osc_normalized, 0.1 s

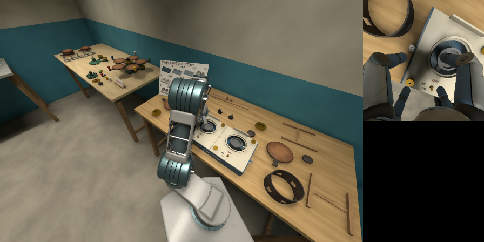R 502 -135 114, 0 0 -100, -98 -19 0, 104, tips 0 -62 157, 62 0 158, 0 62 158, -61 0 157. Base. Head -19 48. Camera 15 137 716, 63 -22 -74, -32 -95 0

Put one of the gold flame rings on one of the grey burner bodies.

[0.139, 0.120, -0.005, 0.002, -0.001, 0.128, -0.31, 0.000, 0.000, 0.000, 0.000, 0.000, 0.000, 0.000, 0.000, 0.000, 0.000, 0.000, 0.000, 0.000, 0.000, 0.000, 0.000, 0.000]
